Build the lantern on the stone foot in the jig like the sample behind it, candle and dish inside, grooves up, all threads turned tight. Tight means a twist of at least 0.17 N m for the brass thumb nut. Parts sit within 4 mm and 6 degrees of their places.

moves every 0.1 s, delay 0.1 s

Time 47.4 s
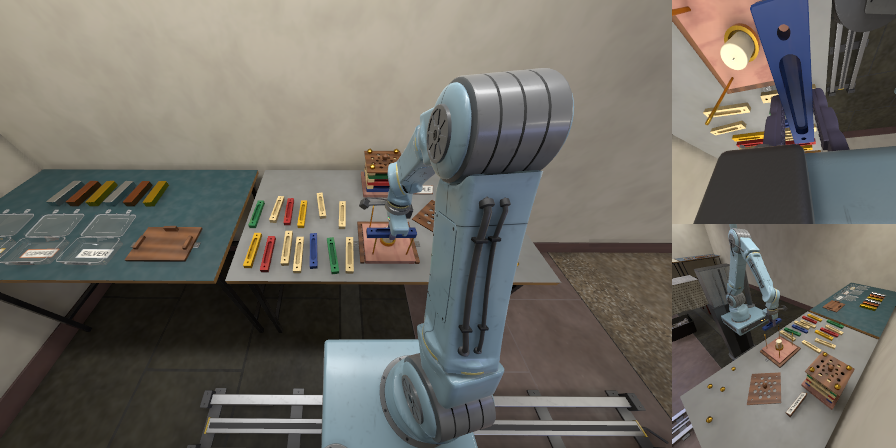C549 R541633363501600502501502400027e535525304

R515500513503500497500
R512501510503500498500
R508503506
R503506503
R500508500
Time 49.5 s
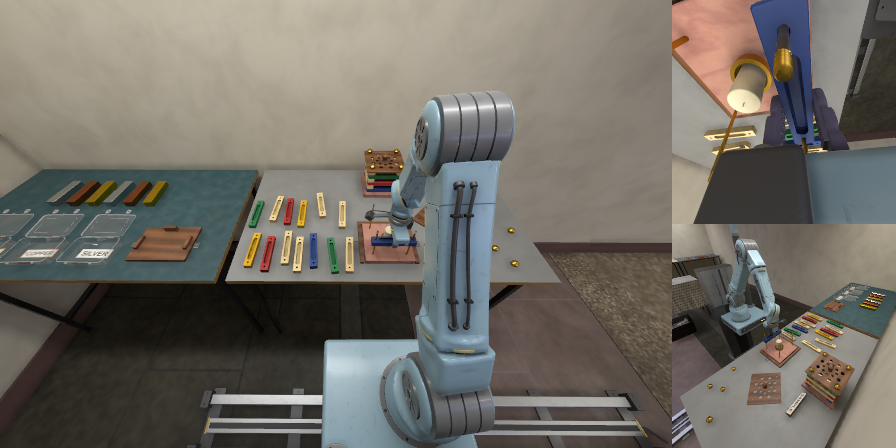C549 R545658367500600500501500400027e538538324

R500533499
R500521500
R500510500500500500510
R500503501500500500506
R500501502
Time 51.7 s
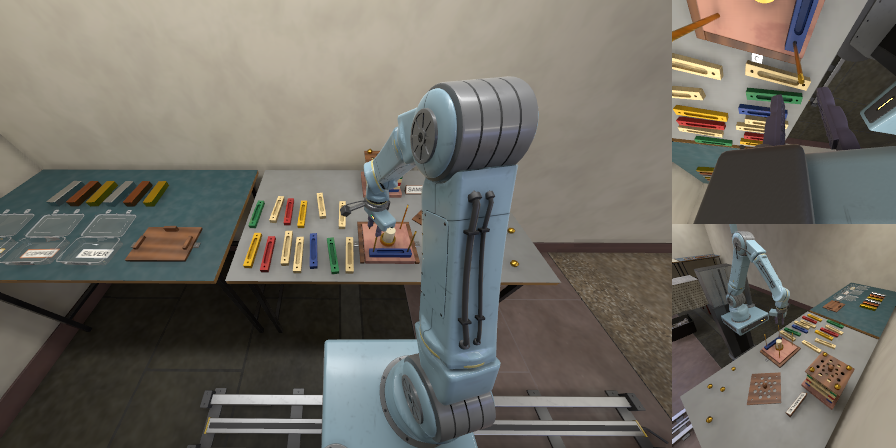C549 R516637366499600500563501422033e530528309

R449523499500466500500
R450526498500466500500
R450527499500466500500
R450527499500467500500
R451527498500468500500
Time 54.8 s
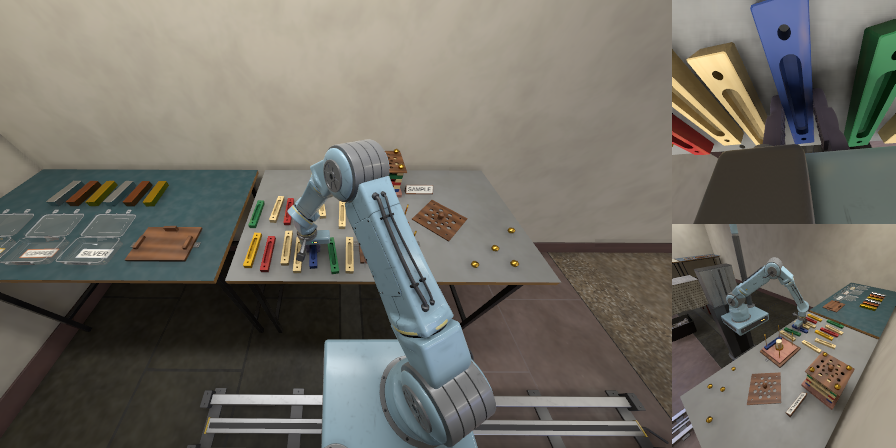C549 R471674370500600500600500508027e505558333

R500495500
R500488500
R501474500
R503463501500498500500
R512458504500493500500
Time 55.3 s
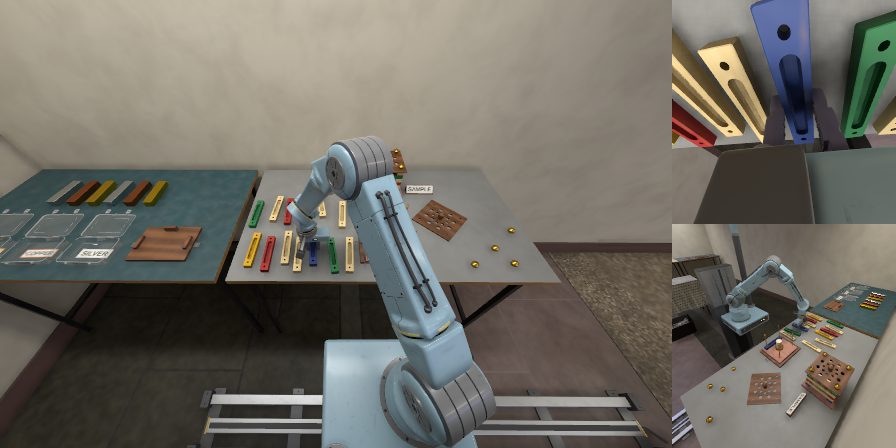C549 R472664370500600501600500509027e508552329

R524461508499487500500
R536467512499480501500
R544474515500475501500
R549477516500473500500
R550477516500473500500
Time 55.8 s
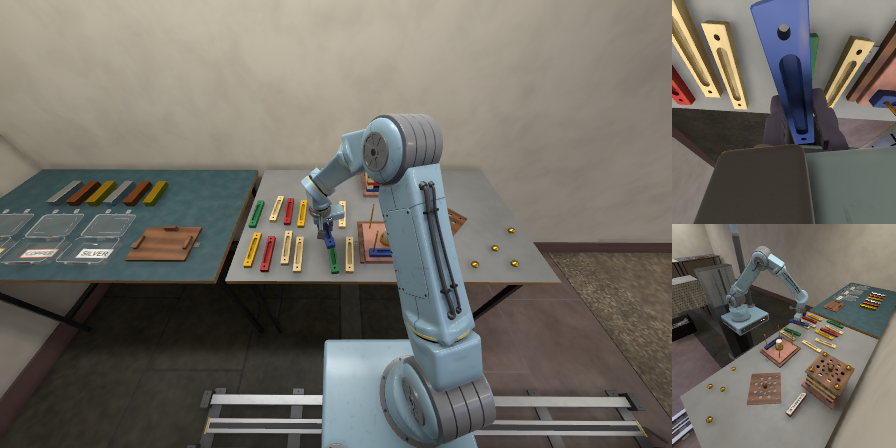C549 R489648375500600500591500541027e527542327

R549477516500472500500
R550478517501472500500
R549479517501472500500
R550481517500472500500
R552486517500471500500
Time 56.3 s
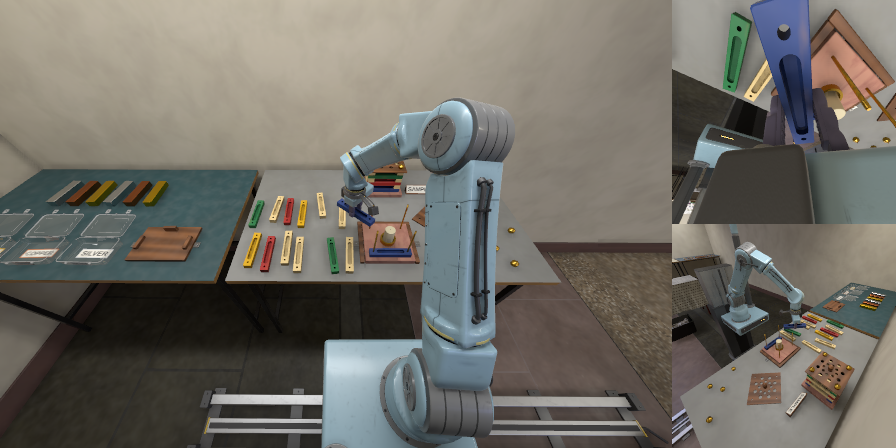C549 R518635385500600501555499584027e548538324

R553492517500470501500
R552497517500471500500
R551499517501473500500
R543500514501478500500
R534499511500484500500
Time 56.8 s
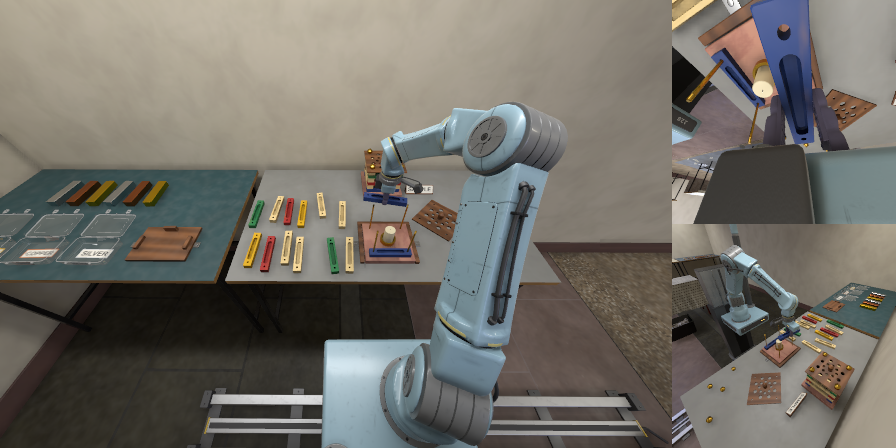C549 R544633394500600501511499599027e565542325

R520500507500491500500
R510500503
R503500501
hold
hold
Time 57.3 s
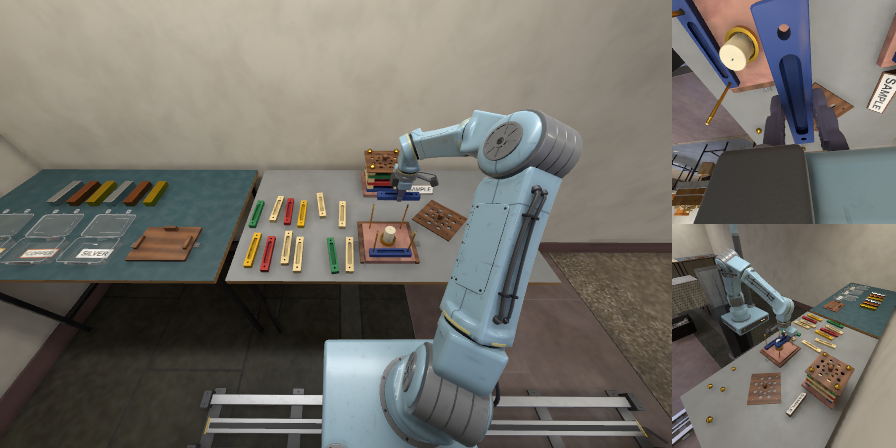C549 R552633396500600501500499600027e568544326

hold
R493500494498500501500
R486500488497500502500
R485501487497500502500
R488502489498500502500
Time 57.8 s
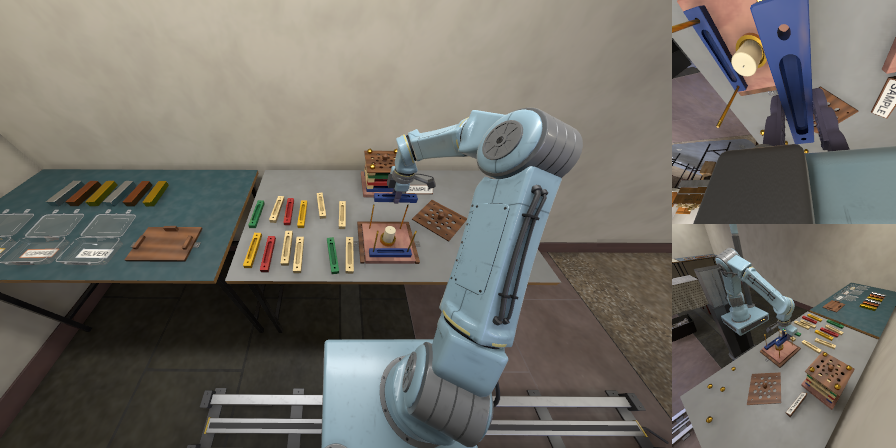C549 R547633392497600497500503600027e567543325

R493504494498500502500
R497506497
R500508500
R500508500
R500508500
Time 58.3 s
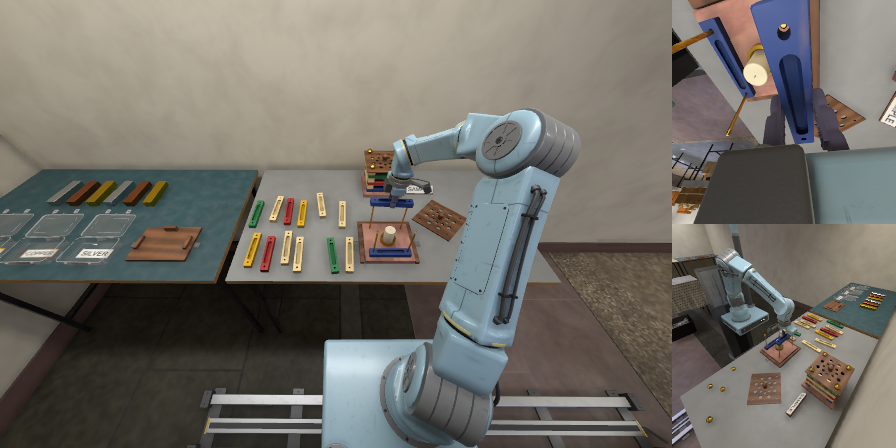C549 R545636391496600496500504600027e567544326

R500509500
R500508500502500499500e502502502
R500507500503500498500e500500501
R500504500502500498500e499500500
hold
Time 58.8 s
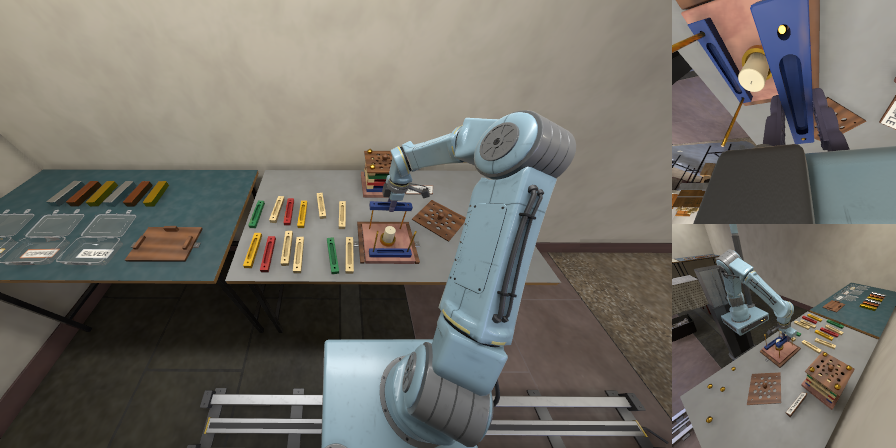C549 R545640391498600498500502600027e568545327

hold
hold
R500504500
R500510499501500499500
R500522499502500498500
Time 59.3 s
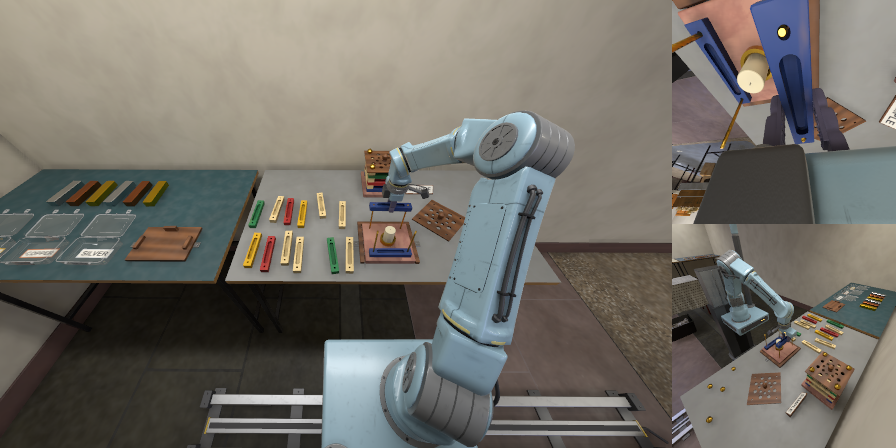C549 R545642391499600499500501600027e567545327

R500533500
R500541501
R500543500
R500538499
R500533500
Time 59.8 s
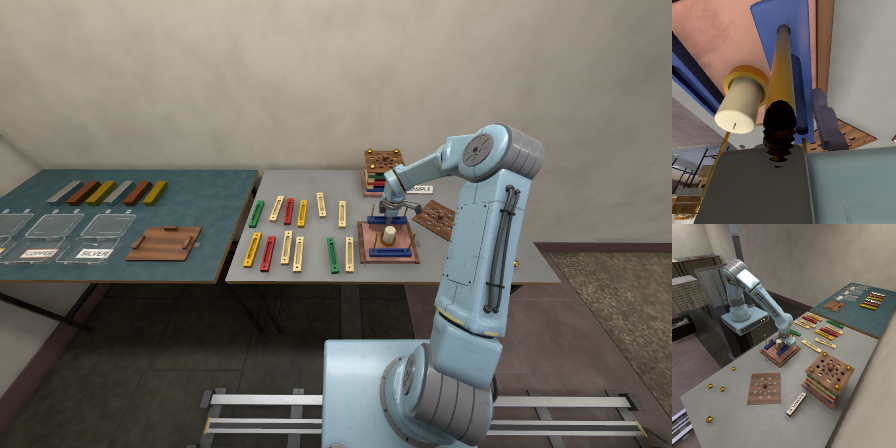C549 R545663391500600500500500600027e567555336

R499522500
R500510500500500499510
R500503499501500499506
R500501498
R500500498500500500500
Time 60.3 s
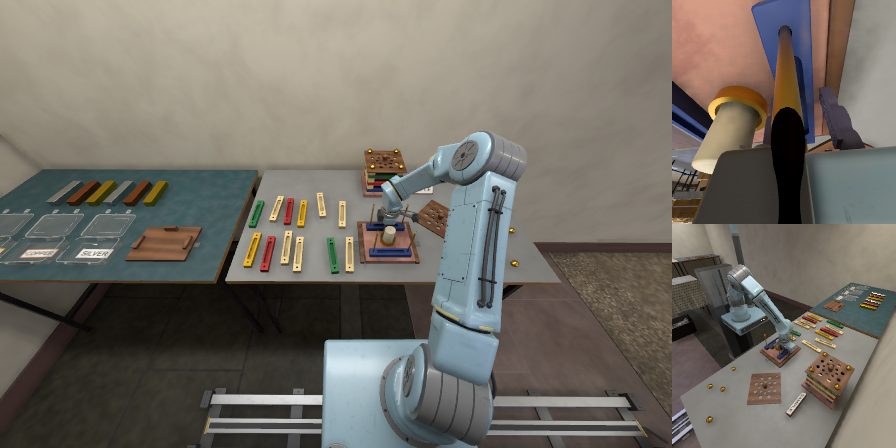C549 R545669390501600501500499600033e566558339

hold
hold
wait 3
R500495500
R500487500
R499473499500501500500
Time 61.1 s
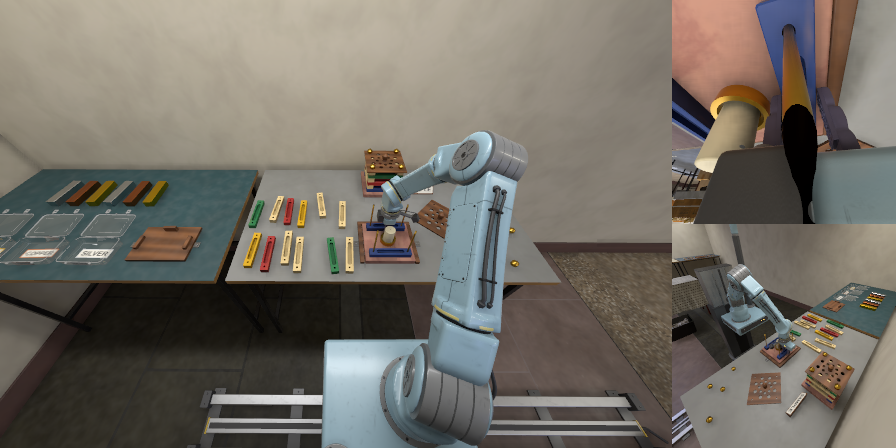C549 R545666390501600501500499600033e566556338

R497462498500504501500
R490461493500512500500
R481468487500522500500
R470480480499532500500e468475485
R465492475499540500500e460479488
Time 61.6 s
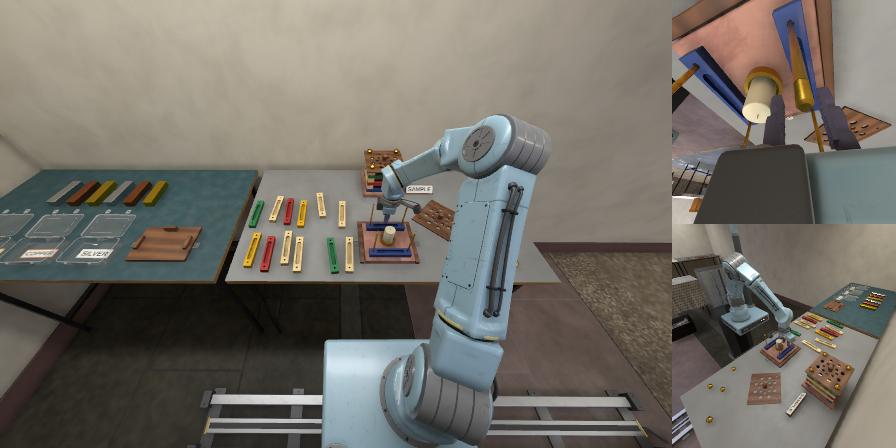C549 R539650386500600501524499597033e558543328

R462498474500544500500
R462499473500545500500
R461499472499546500500
R461501473499545500500
R463506474500543500500
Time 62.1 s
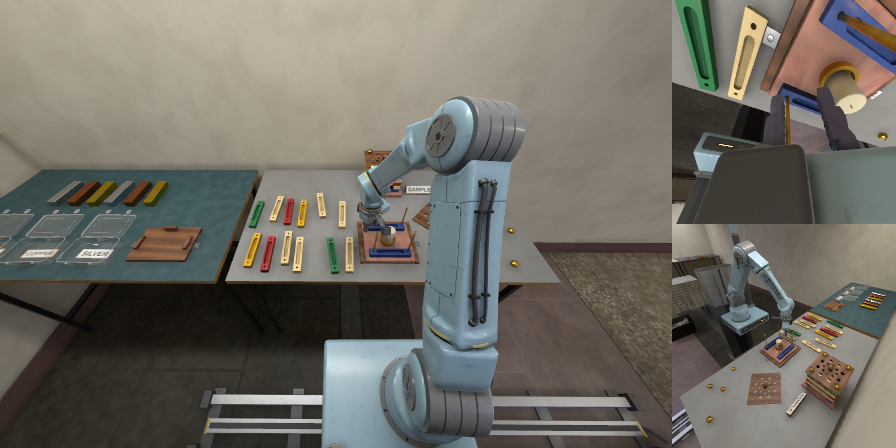C549 R518649371500600500588500548033e537536321

R467514476500538499500
R474522482499528499500
R483526488499516500500
R492522494500507500500
R496512497500502500500
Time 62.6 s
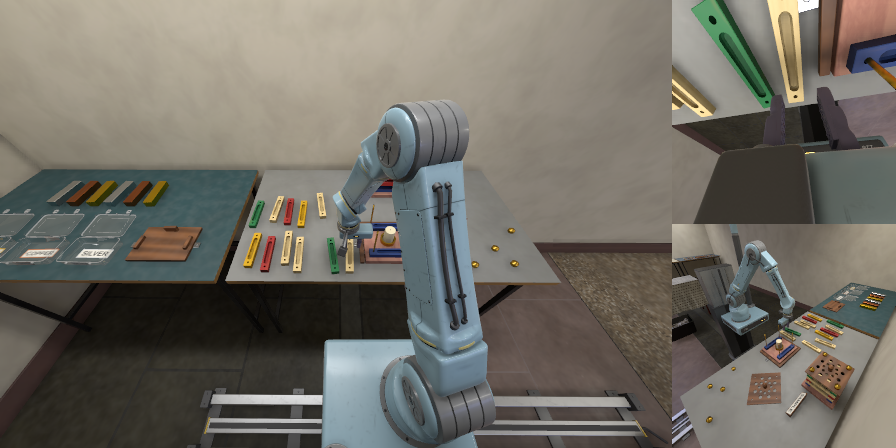C549 R504659361500600500600500498033e523539322

hold
R500501500
hold
hold
R500504502
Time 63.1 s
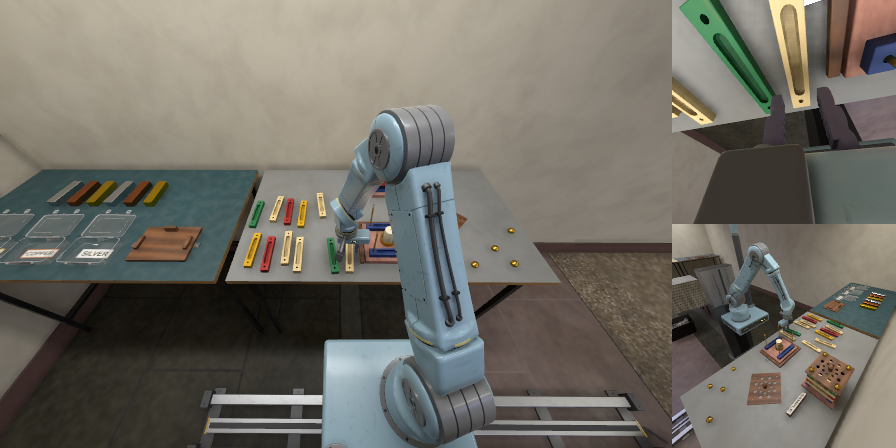C549 R504661361500600500600500497033e522540323

R501508505
R501516508
R501523510
R500525509
R501522505500501500500
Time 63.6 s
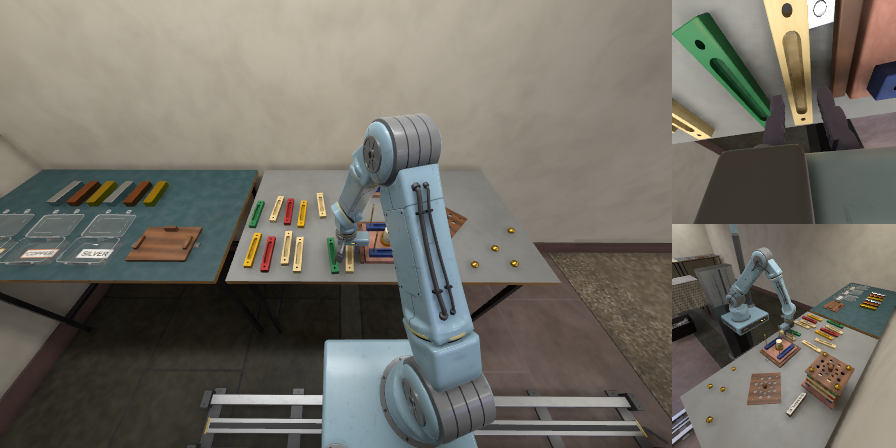C549 R504671365500600500600500497033e520547330

R500514502
R500508501500500500487
R501504500
hold
hold
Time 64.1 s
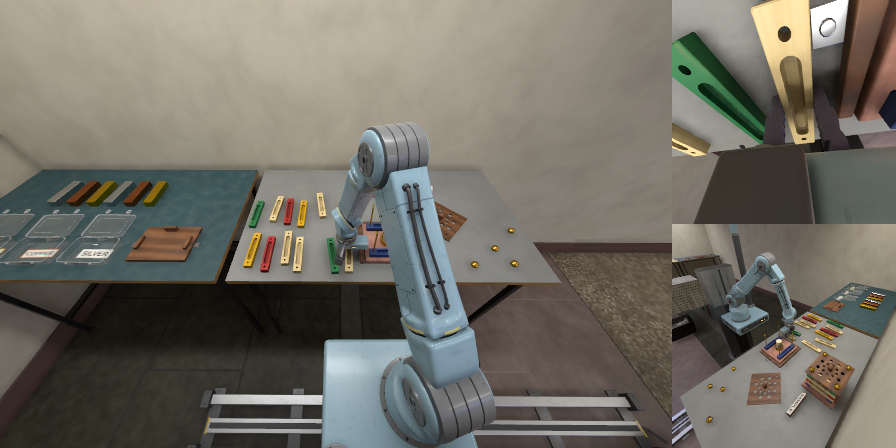C549 R505674365500600500600500497027e520550333

R501500500
hold
R500500500500500500490
hold
hold
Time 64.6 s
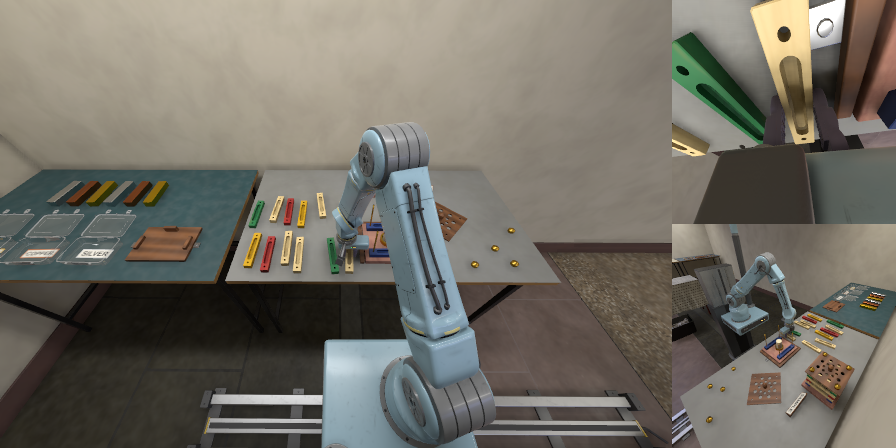C549 R505674365500600500600500497027e520550333

hold
R500495500
R500488500
R501473500
R502460500
R505450501
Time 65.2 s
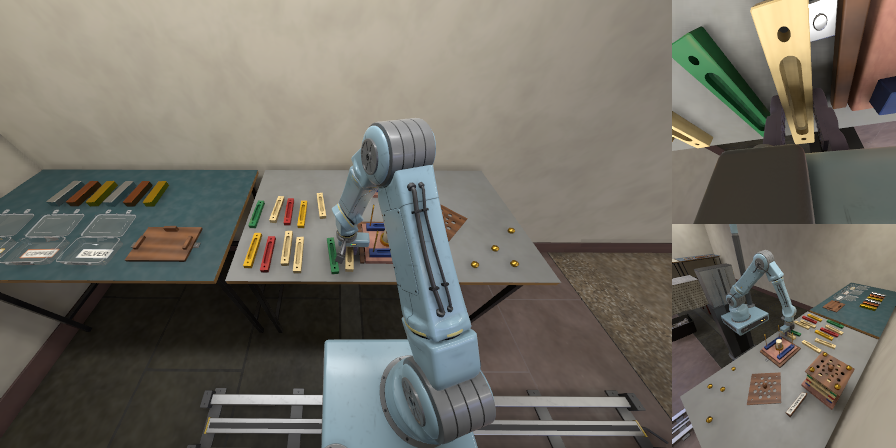C549 R505663365500600500600500497027e523543327

R511447503
R520449506500499500500
R528454508
R536461509500499500500
R540471510500498500500
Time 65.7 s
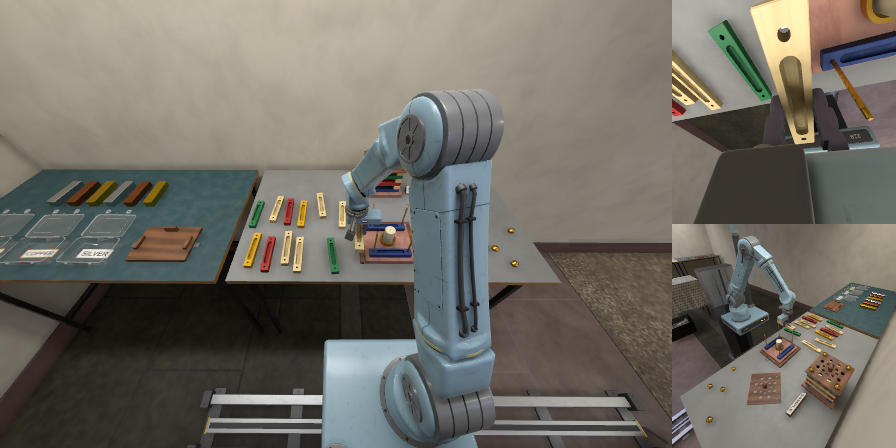C549 R515639368500600500600500498027e534530312

R539484510
R533494509500499500500
R520500506
R509501503
R503501501
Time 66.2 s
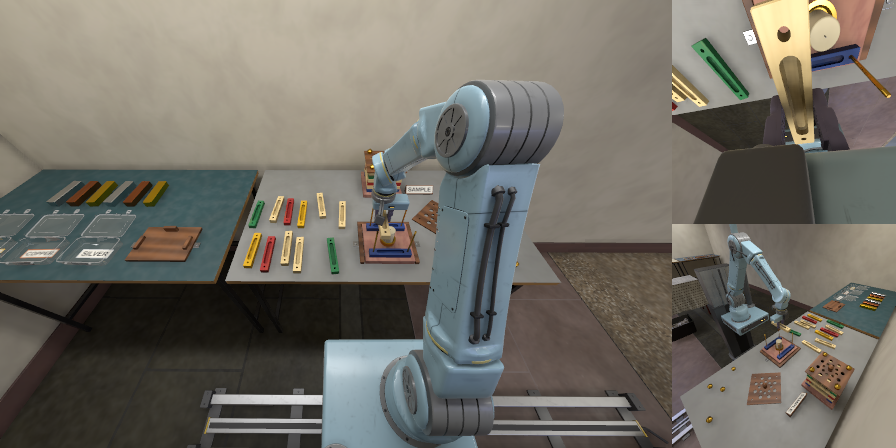C549 R532633372500600500600500500027e541529311

hold
hold
hold
R494499507501500501500
R488499514503500503500
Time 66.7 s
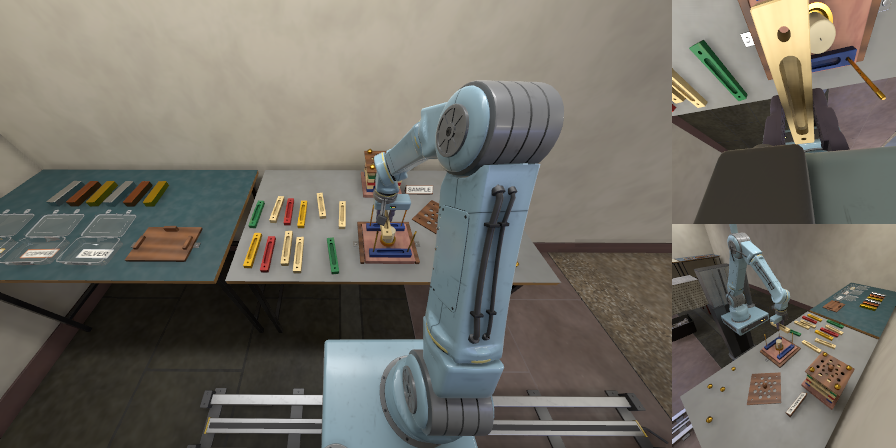C549 R530633374499600501600501500027e541529312

R487500515503499503500
R489500512502499503500
R493503508501500502500
R498506503
R500508500
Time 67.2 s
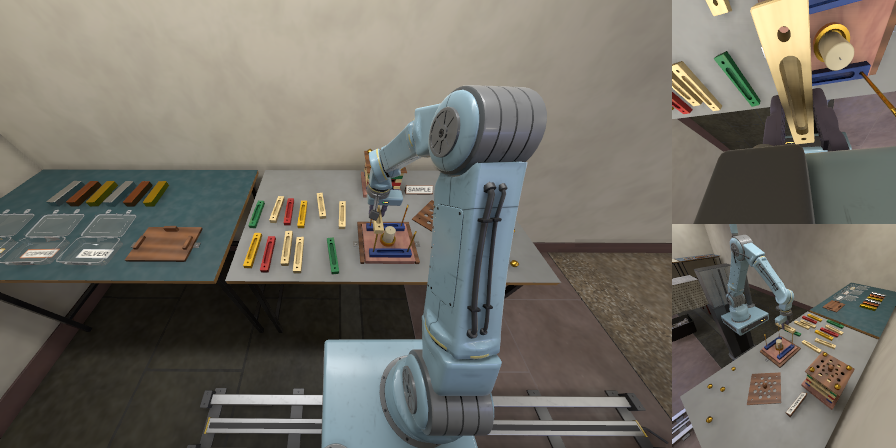C549 R526635379496600504600504501027e541532315

R501508499
R500509500
R500508500
R500508500499500499500
R500507500498500498500
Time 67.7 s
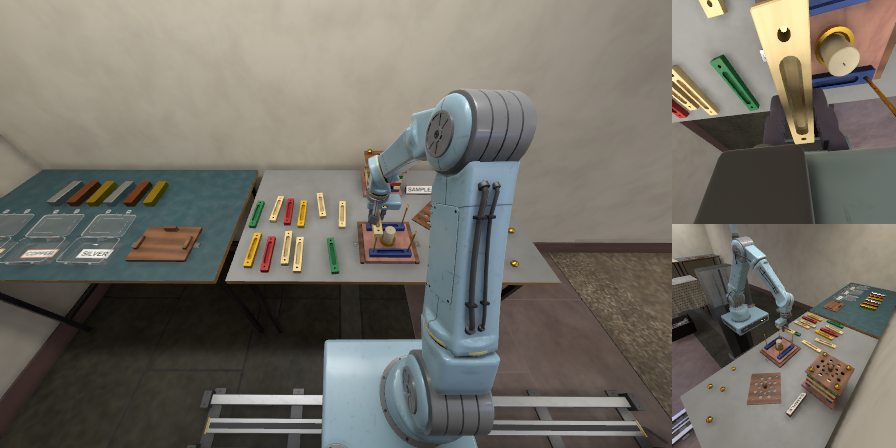C549 R527639379496600503600504501027e540533318

R500504500499500498500
R500501500
hold
hold
R500503500499500499500
R500508500498500499500
